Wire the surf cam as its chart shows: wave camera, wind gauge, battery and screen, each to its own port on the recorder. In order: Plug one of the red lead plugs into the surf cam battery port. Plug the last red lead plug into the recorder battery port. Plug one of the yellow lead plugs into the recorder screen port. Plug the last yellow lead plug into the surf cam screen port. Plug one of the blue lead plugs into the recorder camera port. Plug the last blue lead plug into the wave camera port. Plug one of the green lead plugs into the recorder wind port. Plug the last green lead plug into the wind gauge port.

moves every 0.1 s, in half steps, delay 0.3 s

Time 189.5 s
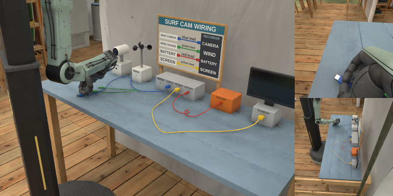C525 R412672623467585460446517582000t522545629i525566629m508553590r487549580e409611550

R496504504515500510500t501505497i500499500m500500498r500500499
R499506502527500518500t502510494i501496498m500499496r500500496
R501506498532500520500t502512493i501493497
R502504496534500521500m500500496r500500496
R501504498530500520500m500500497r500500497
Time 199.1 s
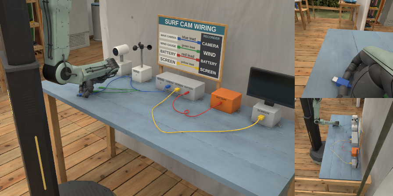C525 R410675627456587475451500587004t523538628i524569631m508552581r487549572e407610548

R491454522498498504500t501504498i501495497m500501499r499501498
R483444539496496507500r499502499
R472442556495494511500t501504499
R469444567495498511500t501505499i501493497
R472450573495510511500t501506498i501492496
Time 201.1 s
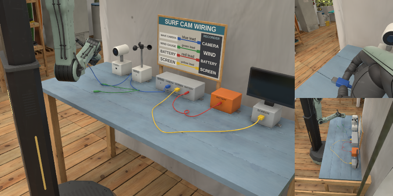C525 R407649686445578530548501588004t522538628i524569631m508554576r486552568e415611555

R522514504497540496500
R522514504497544496500
R525514504497546496500
R526514506496548496500
R528516507496550496500
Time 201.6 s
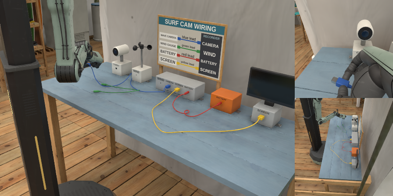C525 R414653687462580547578500562004t522538628i524569631m508554576r486552568e416611553

R527516509496552496500
R527516509495552497500
R529516510494552499500
R529516510492552498500
R529516510492552498500
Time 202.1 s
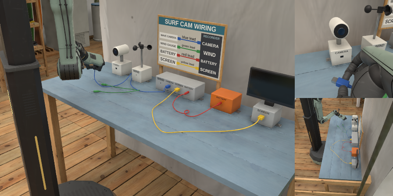C525 R422657689489582556598499521004t522538628i524569631m508554576r486552568e416611563

R529516510494552499500
R529516510493552501500
R528516512493550501500
R531516518493544501500
R534516521495538502500
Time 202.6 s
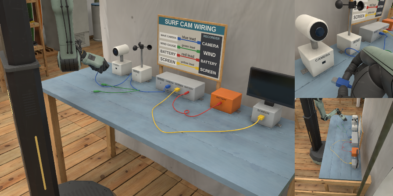C525 R431661692517584551596498472004t522538628i524569631m508554576r486552568e410609584

R537514529496522503500
R537512534497508501500
R527506527
R516502517
R507500508t503508497i502491495
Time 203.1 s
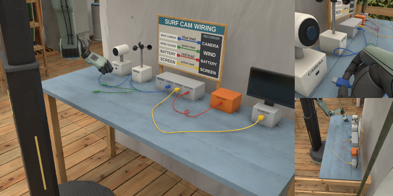C525 R440666697533586539579497439004t522538628i524569631m508554576r486552568e408600608

Rt502505499i501494497r500500499
Rt502503499i501495497
hold
R502500501t501504499
R506498505502500501500
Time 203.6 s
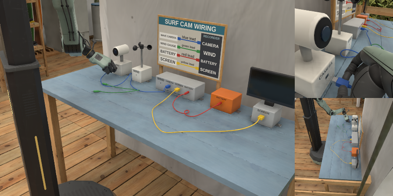C525 R444667701533587538579497439005t523538628i525569631m508554576r486552567e409597614

R509496509
R509496509
R509498509
R507500508
R505500507
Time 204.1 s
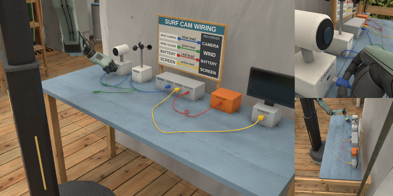C525 R446666702533586538579498438005t523537629i524569630m508554576r486552567e410597614

R505500507
R505498507
Rt501505498
Rt501506498i501494497
Rt501507497i501492496
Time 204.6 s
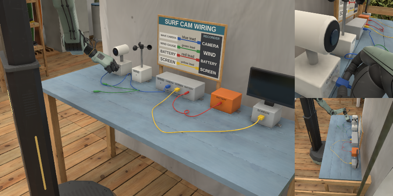C525 R447666705533586538579497439005t523537629i524569630m508554576r486552567e410595617

Rt502508497
Rt502511496i502489494r500500501
R504498506t502515494i503485491
R504498509t502516493
R505498512t503516493i503483490
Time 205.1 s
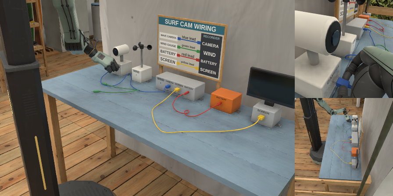C525 R448666705533586538579497439005t523538628i524569630m508554576r486552567e410595617

R504498515i501482489
R505498516
R508498515
R509498518
R508498520
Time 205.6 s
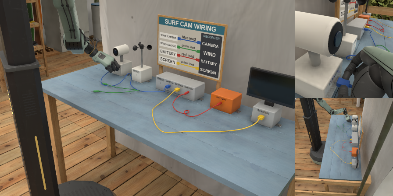C525 R448666706533586538579497438004t522538628i524569631m508554576r486552568e411594619

R508496520t502516493i503483491
hold
hold
R502496514502498501500
hold
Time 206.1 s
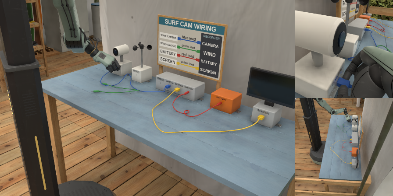C525 R449666707533586538579497438004t522539628i525569631m508554576r486552568e411593620

Rt503516493i499482489
R503496513
R501498507
R500500500
R499502497
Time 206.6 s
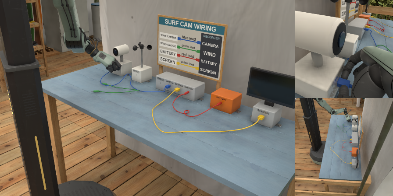C525 R449666707533586538578498438004t521539628i528570632m508554576r486552568e411593620

R497502496
Rt504516493
hold
hold
Rt502508497i499490495
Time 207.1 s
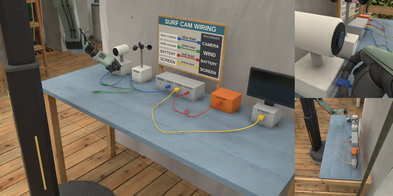C525 R449666707533586539579498438004t522539628i528569632m508554576r486552568e411594619

Rt499500500i500499500
Rt500499500i501501500
Ri501501500
Rt500499500
Rt500499500i500501500
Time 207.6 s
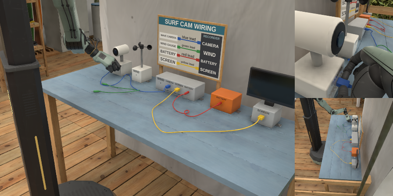C525 R449666706533586539579498439005t522538629i527570632m508554576r486552568e411594619

Rt500494501i500505499m500500501
Rt500494500i499509499m500499506r500498505
Rt500497500i497506499m500500507r501497508
Rt500501499i497502499m500500507r501497508
Rt500503500m500500507r500499506
Rt500503500i498499500m500499506r500500504
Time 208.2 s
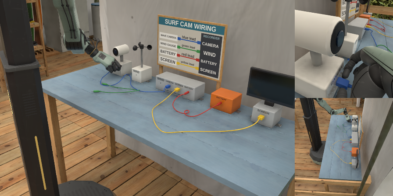C525 R449666706532586539579498439015t522531629i527578631m508553580r486550571e411594618

hold
hold
Rm500500501
R497498496
R493494492t500501499i500497499m500500499
R483488480t500501500i500499500m500501500
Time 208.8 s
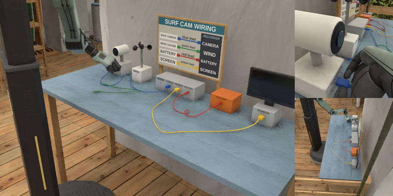C525 R449666706532586539579498439012t522535629i523578631m508552589r487549579e411594618

R471482468500498500500
R469482458501490498500m500500501
R476486454504480497500
R483490454506476496500
R488494470506482496500
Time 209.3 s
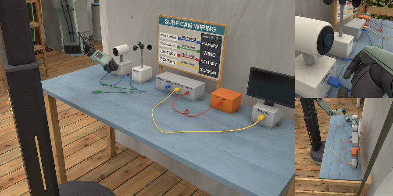C525 R444663701532586539580498440010t522536629i523577631m508553589r487549579e410598612

R496498489
hold
hold
hold
hold
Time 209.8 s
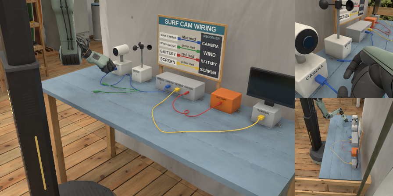C525 R441661693527584547588498452010t522536629i523577631m508552590r487549579e410606594

R501498498
hold
R500500500
hold
hold
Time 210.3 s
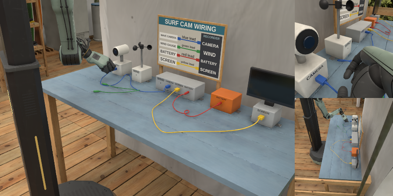C525 R441661693528584547588498452010t522536629i523577631m508552590r487549579e410606594

hold
R504500502 B498500500
R509500504 B496500500
R513498506 B493500500
R516498508 B491500500
R520500510 B489500500
